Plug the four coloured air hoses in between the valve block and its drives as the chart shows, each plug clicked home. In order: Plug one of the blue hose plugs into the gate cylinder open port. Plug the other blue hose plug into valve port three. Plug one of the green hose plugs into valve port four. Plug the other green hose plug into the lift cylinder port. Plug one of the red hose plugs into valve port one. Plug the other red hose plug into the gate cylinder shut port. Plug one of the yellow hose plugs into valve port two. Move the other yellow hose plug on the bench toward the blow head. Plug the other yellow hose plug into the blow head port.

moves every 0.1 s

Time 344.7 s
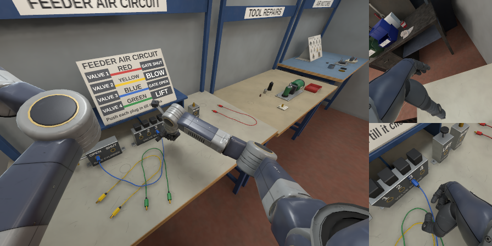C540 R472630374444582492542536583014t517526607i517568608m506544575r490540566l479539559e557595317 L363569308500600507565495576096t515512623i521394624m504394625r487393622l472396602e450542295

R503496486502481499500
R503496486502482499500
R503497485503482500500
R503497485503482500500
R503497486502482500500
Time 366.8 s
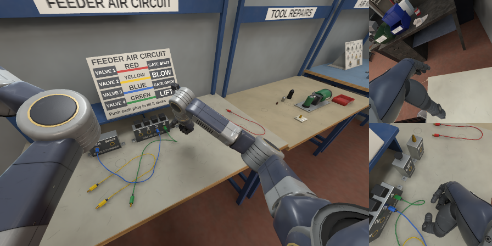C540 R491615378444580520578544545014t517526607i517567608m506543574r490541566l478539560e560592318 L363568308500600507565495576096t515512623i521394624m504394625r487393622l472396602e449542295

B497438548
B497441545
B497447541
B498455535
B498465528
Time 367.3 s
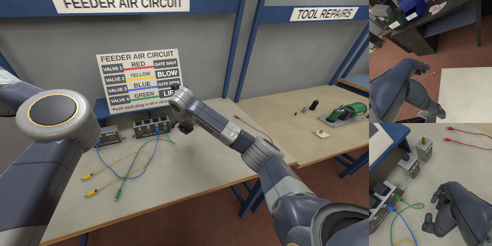C540 R490615378444580520578544545014t517526607i517567608m506543574r490541566l478539560e558592318 L363568308499600507565495576096t515512623i521394624m504394625r487393622l472396602e448542295

B498476520
B499487511
hold
R498499498
hold
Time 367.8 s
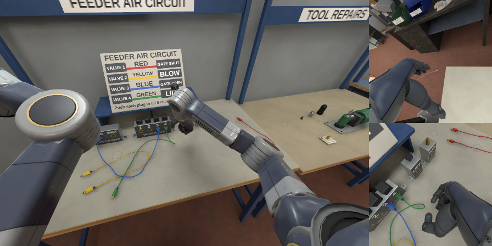C540 R490615377444580520578543545014t517526607i517567608m506543574r490541566l478539560e559592318 L363569308500600507565495576096t515512623i521394624m504394625r487393622l472396602e449542295

hold
hold
R499500497500497500500
R495500494501493499500
R490501492502488498500
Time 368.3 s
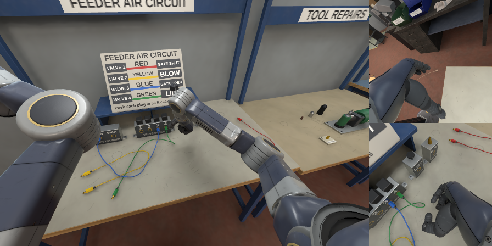C540 R489615376444581517576543549014t517526607i517567608m506543574r490541566l478539560e560592318 L363568308499600507565495576096t515512623i521394624m504394625r487393622l472396602e449541295

R488502490502485498500
R487502489501484498500
R487502488502483498500
R486502488502482499500e502500500
R486502488502482499500e502499500
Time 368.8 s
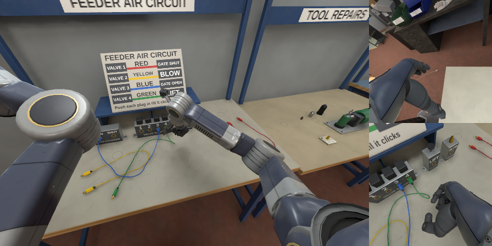C540 R482617370443582502559538571014t517526607i517567608m506543574r490541566l478539560e561593317 L363568308500600507565495576096t515512623i521394624m504394625r487393622l472396602e450541295

R486502488503482499500e501500500
R485503488503482499500
R485502488503482499500
R485502487503482499500
R485502487503482499500
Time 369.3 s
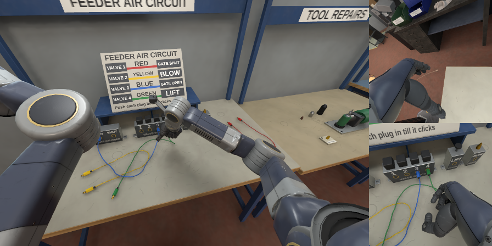C540 R474618364447584488532533589014t517526607i517567608m506543574r490541566l478539560e561594317 L363568308500600507565495576096t515512623i521394624m504394625r487393622l472396602e449541295

R485502488503482500500
R486502488503482500500
R486502488503482500500e498499500
R485502488502482500500e497498501
R485502488503482501500e496500501
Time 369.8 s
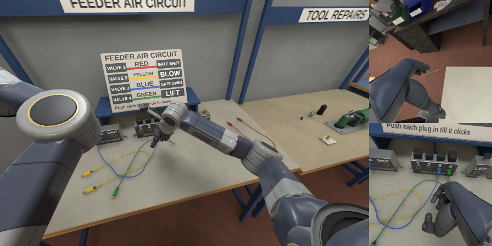C540 R466620357455585475499528596014t517526607i517567608m506543574r490541566l478539560e559594317 L363569308500600507565495576096t515512623i521394624m504394625r487393622l472396602e450542295

R485503487503482501500
R485503487503482501500
R485502488503482501500
R486502488503482501500
R486502487502482502500
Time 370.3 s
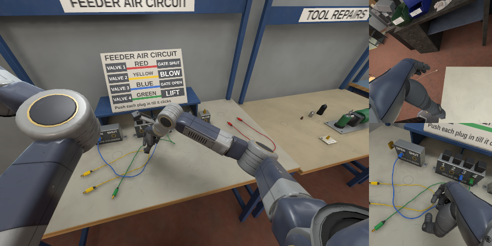C540 R457622351464587465466522591014t517526607i517567608m506543574r490541566l478539560e556595317 L363568308500600507565495576096t515512623i521394624m504394625r487393622l472396602e450541295

R485502487502482502500
R485502487503482502500e490498502
R485502487503482502500
R485502488502483502500
R485502487502483502500
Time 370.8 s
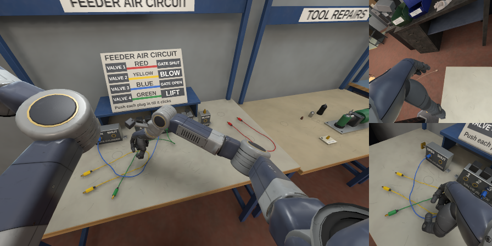C540 R449623344474587458436517575014t517526607i517567608m506543574r490541566l478539560e551595318 L363568308500600507565495576096t515512623i521394624m504394625r487393622l472396602e450541295

R485502487502482502500
R485502487502482503500
R486502487502482503500
R486503487501482503500
R485505487501482503500
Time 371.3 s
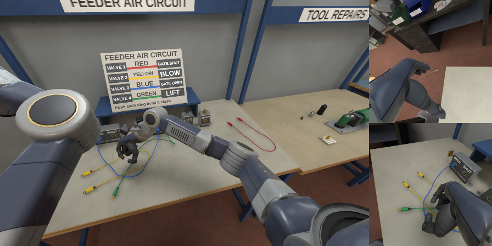C540 R441625337486588454414512549014t517526607i517567608m506543574r490541566l478539560e541595317 L363568308500600507565495576096t515512623i521394624m504394625r487393622l472396602e450541295

R485508487501482503500
R486517487501483503500e477500496
R487525487501484503500e477501495
R489531489501486502500
R492531492501489502500
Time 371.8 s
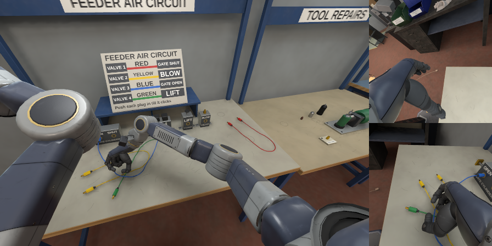C540 R434636331496588452402507520014t517526607i517567608m506543574r490541566l478539560e529596315 L363569308500600507565495576096t515512623i521394624m504394625r487393622l472396602e450542295

R495526495501493502500
R497519496500496501500
R499509497500498500500
R501502498
hold
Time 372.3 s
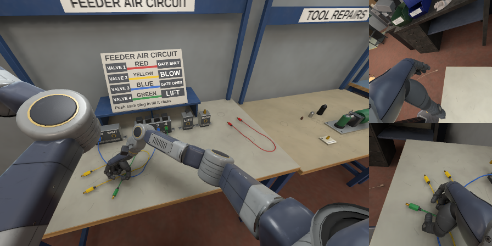C540 R432645329499588452401506512014t517526607i517567608m506543574r490541566l478539560e524598312 L363569308500600507565495576096t515512623i521394624m504394625r487393622l472396602e450542295

hold
R500501496
R500504492501501500500
R499508487501502501500
R499511486
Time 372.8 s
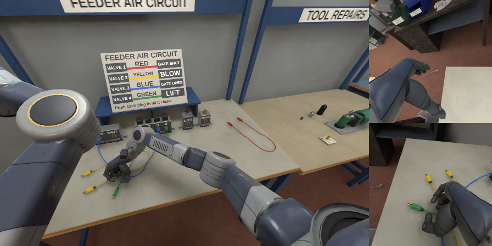C540 R431647327498588453401505514014t517526607i517567608m506543574r490541566l478539560e526601311 L363569308500600507565495576096t515512623i521394624m504394625r487393622l472396602e450542295

R500512488501501500500
R500512492
R500510495
R501507497
R501504498
